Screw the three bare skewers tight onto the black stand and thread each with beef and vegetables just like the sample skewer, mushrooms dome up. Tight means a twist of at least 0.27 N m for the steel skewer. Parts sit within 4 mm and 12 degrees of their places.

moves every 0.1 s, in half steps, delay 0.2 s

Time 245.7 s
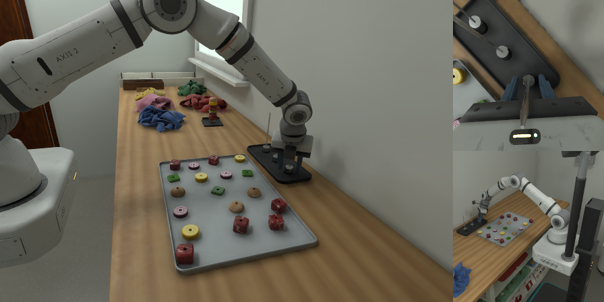C524 R554594437512593535595499468042e473487393

R474476435500462500500
R468478427498428501504
R470484432498406501500
R473490444500396500500
R473492450501394502500
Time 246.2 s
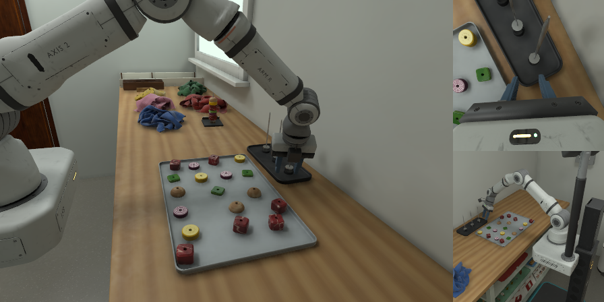C524 R547589422497593536599499511046e473483385

R475492450499394503500
R476494445498396501500
R477494444498396501500
R479492444499396503500
R482490445499394503500
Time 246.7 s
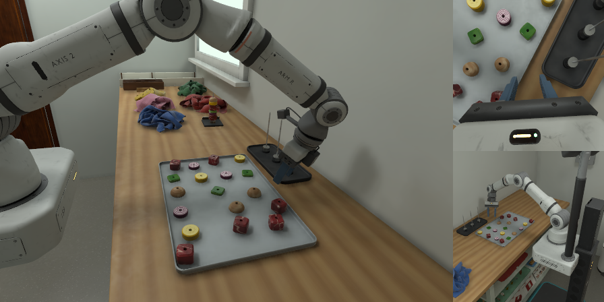C524 R541588408469593519550499587046e477490383

R484492444498394501500
R486492445498396501500
R486490445498396501500
R488492444498394501500
R490492444500394500500
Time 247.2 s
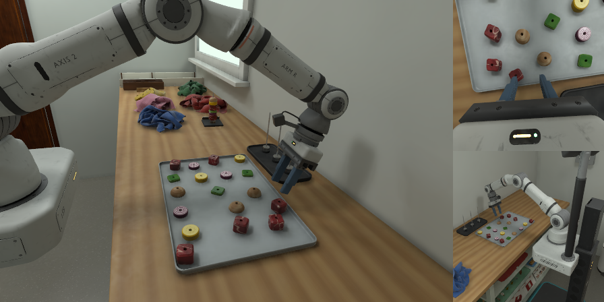C524 R537586394465593486460499591046e476489385

R489494442500396500500
R490500437499400498500
R487506436499406498500
R489512446498434501500
R490514461498464501500
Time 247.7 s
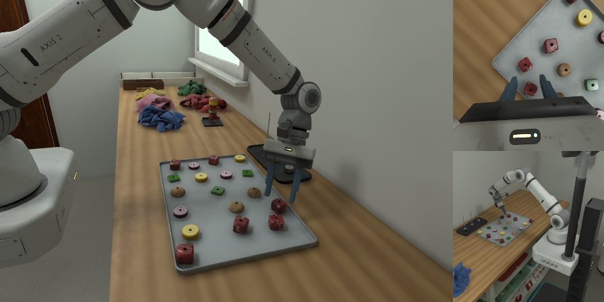C524 R534585380487593465405499532046e469477385

R495512478500486500500
hold
hold
hold
hold
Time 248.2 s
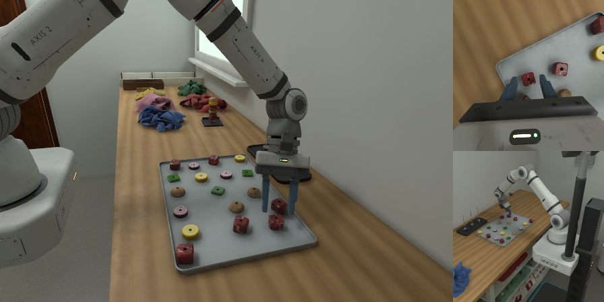C524 R532587372496593463400499508046e466472382

hold
R500502500500488500500
R499508498500478500500
R499522498500474500500
R501532497498474501500
R502536499498482501500
R500530500
